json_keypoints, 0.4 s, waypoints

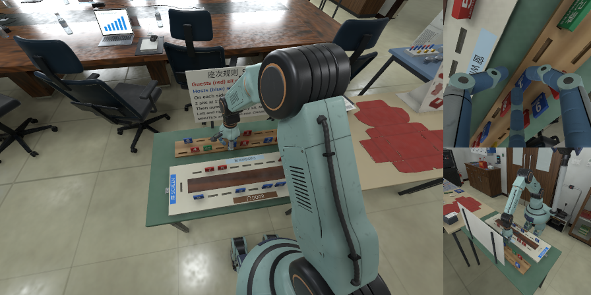R 491 138 63, -1 0 -100, 100 9 -1, 28, tips 0 -22 147, 19 11 146, -19 11 147. Base. Camera 43 205 719, 55 -4 -83, -7 -100 0
{"arm": {"points": [492.4, 137.7, 182.7, 467.2, 135.9, 63.0, 514.7, 140.0, 62.5], "thumb": [0.0, -22.1, 146.6], "index": [18.7, 10.7, 146.2], "middle": [-19.1, 10.7, 146.7]}, "base": [0.0, 0.0, 0.000]}

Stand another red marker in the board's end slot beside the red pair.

{"arm": {"points": [586.8, 151.5, 177.3, 561.5, 149.6, 57.6, 609.2, 153.8, 57.0], "thumb": [0.0, -22.0, 146.6], "index": [18.0, 11.2, 146.3], "middle": [-19.4, 10.8, 146.8]}}
